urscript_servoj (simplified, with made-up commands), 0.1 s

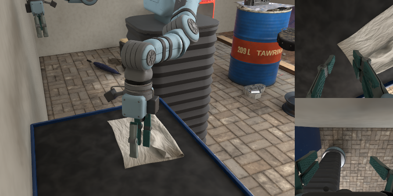R joints 70 0 45 0 -115 0, 553 -212 1126, 0 0 -100, 0 -100 0, 120. L joints 43 52 43 34 -92 104, 386 612 1023, 6 7 -100, -65 -75 -10, 46. Torso joints 488. Camera 563 1139 1456, -32 -82 -47, -93 37 -2
right: servoj([1.2177, -0.0006, 0.7884, -0.0008, -2.0071, -0.0003])
right: rq_move(0)
left: servoj([0.7578, 0.9014, 0.7442, 0.5896, -1.6090, 1.8073])
left: rq_move(158)
set_torso([0.488])

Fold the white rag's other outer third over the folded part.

right: servoj([1.2188, -0.0001, 0.7852, -0.0004, -2.0052, -0.0006])
left: servoj([0.7747, 0.8671, 0.7666, 0.5478, -1.5979, 1.7327])
